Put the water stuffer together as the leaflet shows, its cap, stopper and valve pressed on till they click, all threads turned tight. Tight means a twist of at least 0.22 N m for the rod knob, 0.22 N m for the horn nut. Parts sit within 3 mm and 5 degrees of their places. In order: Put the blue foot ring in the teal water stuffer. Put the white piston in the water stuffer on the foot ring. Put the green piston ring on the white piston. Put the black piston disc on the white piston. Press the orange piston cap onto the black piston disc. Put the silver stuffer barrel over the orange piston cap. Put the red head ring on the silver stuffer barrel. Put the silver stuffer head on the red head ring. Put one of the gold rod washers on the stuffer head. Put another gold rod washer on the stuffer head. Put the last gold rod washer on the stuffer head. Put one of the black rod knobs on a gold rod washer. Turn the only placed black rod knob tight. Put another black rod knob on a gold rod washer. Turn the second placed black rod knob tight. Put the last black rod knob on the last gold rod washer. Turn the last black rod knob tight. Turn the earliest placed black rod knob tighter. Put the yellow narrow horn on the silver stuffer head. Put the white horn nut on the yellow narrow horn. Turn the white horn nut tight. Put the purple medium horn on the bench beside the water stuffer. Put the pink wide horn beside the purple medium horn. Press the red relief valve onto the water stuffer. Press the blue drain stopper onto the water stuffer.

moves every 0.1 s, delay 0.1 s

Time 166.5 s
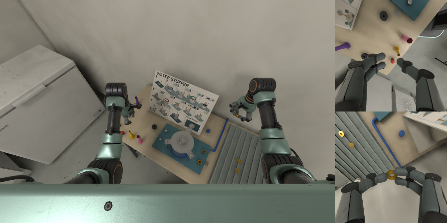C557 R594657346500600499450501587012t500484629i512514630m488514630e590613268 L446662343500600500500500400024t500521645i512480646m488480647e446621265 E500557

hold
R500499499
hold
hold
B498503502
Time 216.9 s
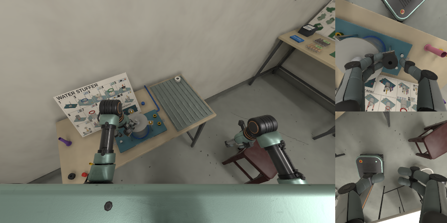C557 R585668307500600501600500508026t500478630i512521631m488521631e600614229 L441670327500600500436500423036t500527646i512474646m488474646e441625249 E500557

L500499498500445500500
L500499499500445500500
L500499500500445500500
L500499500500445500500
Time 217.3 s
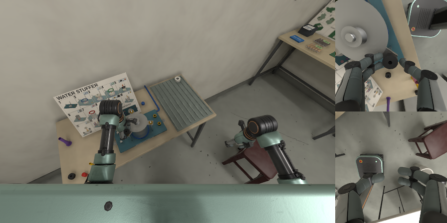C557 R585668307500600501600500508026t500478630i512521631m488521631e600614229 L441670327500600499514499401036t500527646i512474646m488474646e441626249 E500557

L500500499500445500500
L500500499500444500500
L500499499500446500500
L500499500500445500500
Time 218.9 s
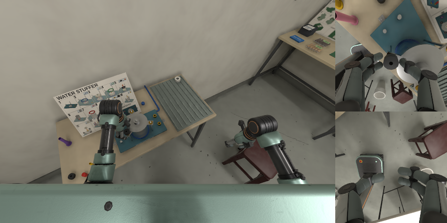C557 R585668307500600501600500508026t500478630i512521631m488521631e600614229 L441670328500600500525500597036t500527646i512474646m488474646e441625249 E500557

L500500499500506500500t500495500i500504500
L500499499500509500500t500495500i500504500m500504500
L499499499500513500500t500500499i500504500m500504500
L500499499500529500500t500501499i500504500m500504500
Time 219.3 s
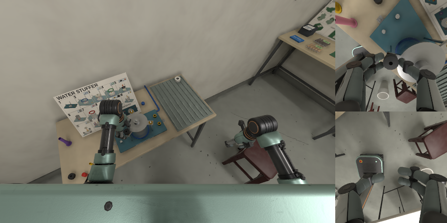C557 R585668307500600501600500508026t500478630i512521631m488521631e600614229 L441670328500600500535500594028t500523646i512478646m488478646e441625249 E500557

L500499499500546500500t500501500i500504500m500501500
L500499499500553500500i500499500
L499500499501556500500t500494499i500503499m500504499
L500500499501556500500t500488497i500507498m500508498
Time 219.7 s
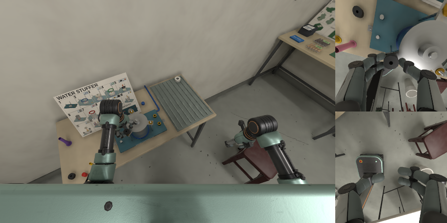C557 R585667308500600501600500508026t500478630i512521631m488521631e600614229 L441670328500600500579500561029t500525646i512480646m488479647e441625250 E500557

L500499498500555500500t500486495i500511497m500510497
L500499498500556500500t500492497i500507498m500506498
L499499498500555500500
L499499498500556500500
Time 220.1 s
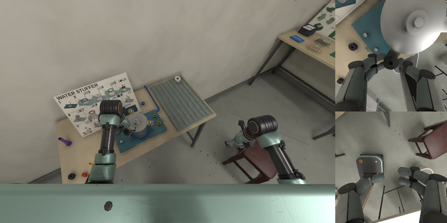C557 R585668307500600501600500508026t500478630i512521631m488521631e600614229 L441670328500600500598500483024t500522645i512480646m488481646e442625249 E500557

L499499498500555500500
L499499498500556499500t500491497i500508497m500506498
L499499498500556499500t500492498i500507498
L499499498500556500500t500491497i500508497m500507498
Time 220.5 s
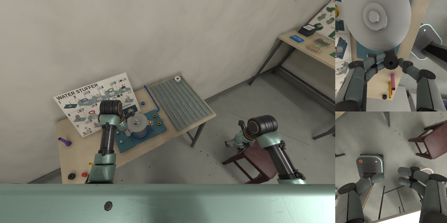C557 R585668307500600501600500508026t500478630i512521631m488521631e600614229 L441670327500600500553500415025t500522645i512480646m488481646e441626249 E500557

L498499498501556500500t500490496i500509497m500508497
L498499498501556500500t500488496i500510497m500509497
L498499498500554500500
L498499499500556500500t500489496i500511497
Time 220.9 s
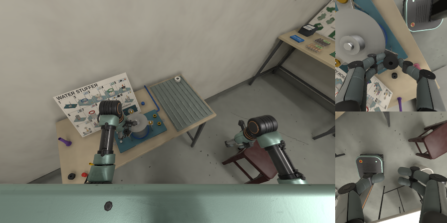C557 R585668307500600501600500508026t500478630i512521631m488521631e600614229 L441670327501600500464501407024t500521645i512480646m488481646e441626249 E500557

L498499499500556500500
L498499499501556501500
L498499499501555501500
L498499499500555500500
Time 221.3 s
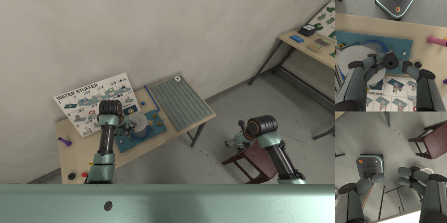C557 R585668307500600501600500508026t500478630i512521631m488521631e600614229 L441670327501600500411501455024t500521645i512480646m488481646e441626249 E500557

L498499499500555500500
L498499499500556500500
L499499499500555500500
L499499499501555500500
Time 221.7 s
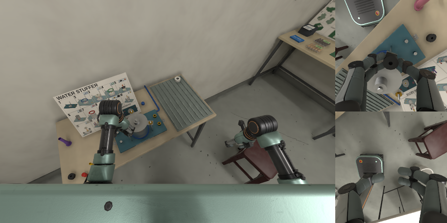C557 R585668307500600501600500508026t500478630i512521631m488521631e600614229 L441670328501600500411501545024t500521645i512480646m488481646e441625249 E500557

L499499499501553500500
L499499499501547500500t500493498i500507498m500506498
L499499499500536501500
L499499499500521501500
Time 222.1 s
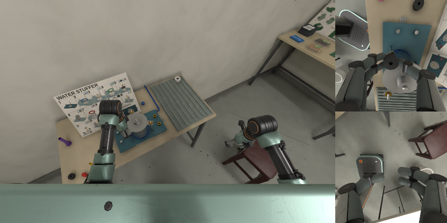C557 R585668307500600501600500508026t500478630i512521631m488521631e600614229 L441670328501600500457501590024t500522645i512480646m488481646e441625249 E500557

Lt500492497
Lt500490497i500508497m500507498
Lt500492497m500506498
L499499499501499499500t500493498i500506498m500505499
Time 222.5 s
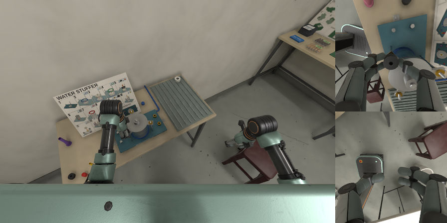C557 R585668307500600501600500508026t500478630i512521631m488521631e600614229 L441670328500600500475500597024t500522645i512480646m488481646e441625249 E500557

L499499499501496499500t500498500i500502500m500502500
L498499500500489500500t500501500i500499500m500499500
L498499500500476500500t500502500i500498500m500498500
L499499499500463500500t500503500i500497500m500497500
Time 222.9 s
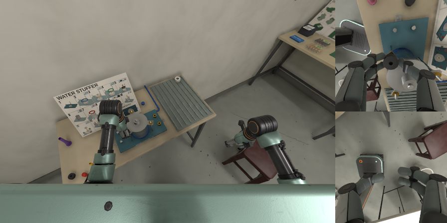C557 R585668308500600501600500508026t500478630i512521631m488521631e600614229 L441670328500600500463500593027t500523645i512479647m488479647e441625249 E500557

L499499499500454500500t500503500
L499500499499448500500t500501500i500498500
L499500498499444500500
L499499498500444500500m500500499
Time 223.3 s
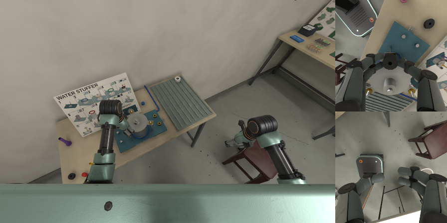C557 R585668308500600501600500508026t500478630i512521631m488521631e600614229 L441670328500600500412500547033t500526645i512476647m488476647e441625249 E500557

L499499498500444500500i500499500m500499500
L500499498500444500500i500498500m500498500
L500499499500444500500
L500499499500445500500i500499500
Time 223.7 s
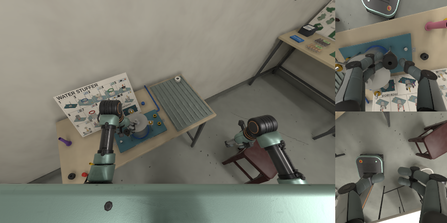C557 R585668307500600501600500508026t500478630i512521631m488521631e600614229 L441670327500600500406500465034t500526645i512475647m488475646e441626249 E500557

L500499499500445500500t500501500m500499500
L500500499500445499500
L500500498500444499500
L500499498500445500500
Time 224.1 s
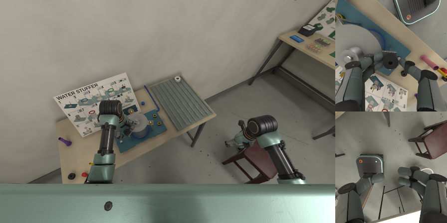C557 R585668307500600501600500508026t500478630i512521631m488521631e600614229 L441670327501600500462500408035t500527645i512474647m488474646e441626249 E500557

L500499499500444500500
L500499499500444500500
L500499499500445500500
L500499500500444500500
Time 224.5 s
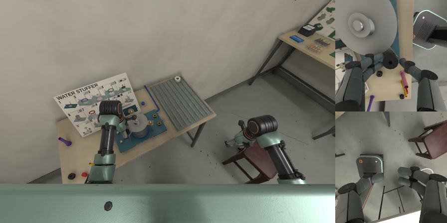C557 R585668307500600501600500508026t500478630i512521631m488521631e600614229 L441670327500600500543500410035t500527645i512474647m488474646e441626249 E500557

L500499500500444500500
L500499500500445500500
L500500499500445499500
L499500499500446499500
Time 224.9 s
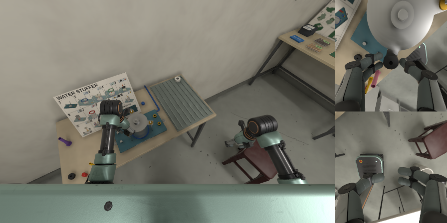C557 R585668307500600501600500508026t500478630i512521631m488521631e600614229 L441670328500600500596500471035t500527645i512474647m488474646e442625249 E500557

L499499499500445500500
L499499500499445500500
L499499500499444500500
L499499500500445500500
